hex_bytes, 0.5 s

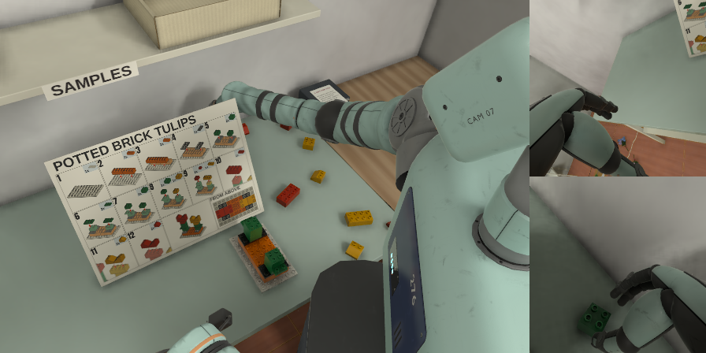R -166 822 834, -21 92 -33, -84 0 54, 45, tips 12 11 104, 20 68 105, 5 68 105. L -137 615 154, 0 100 0, 99 0 -16, 81, tips 13 10 103, 18 -89 104, 3 -90 105. Base. Camera 1630, 3 75 66, 100 -4 0

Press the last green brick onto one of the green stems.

7F88228FC7E5800844723800800800800800800800800800800800800800800800000800800800800800800800800800800800800
